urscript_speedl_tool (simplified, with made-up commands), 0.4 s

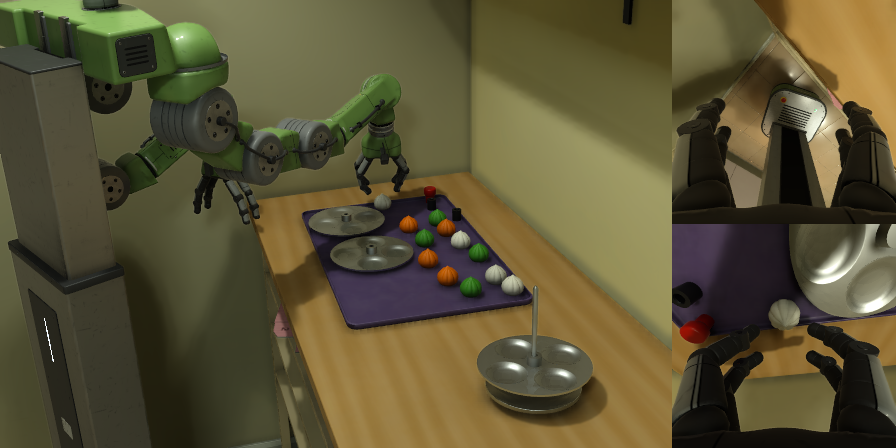R 65 752 2055, -2 97 26, -100 0 -7, 52, tips 19 -34 147, 18 34 147, -18 35 146, -18 -34 146. L -304 762 1959, 0 100 0, 83 0 -56, 126, tips 18 74 147, 18 -74 147, -18 -74 147, -18 74 147. Base. Camera 1663, -2 38 92, 100 6 0

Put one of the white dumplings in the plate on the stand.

right: speedl(in_tool([0.019, 0.000, 0.065, 0.00, 0.00, 0.00]), a=5)
right: rq_move(149)
right: set_thumb([0.000, 0.000, 0.000])
right: set_index([0.000, 0.000, 0.000])
right: set_middle([0.000, 0.000, 0.000])
right: set_ring([0.000, 0.000, 0.000])
left: speedl(in_tool([0.000, 0.000, 0.000, 0.00, 0.00, 0.00]), a=5)
left: rq_move(0)
left: set_thumb([0.000, 0.000, 0.000])
left: set_index([0.000, 0.000, 0.000])
left: set_middle([0.000, 0.000, 0.000])
left: set_ring([0.000, 0.000, 0.000])
set_base([0.000, 0.000, 0.000])
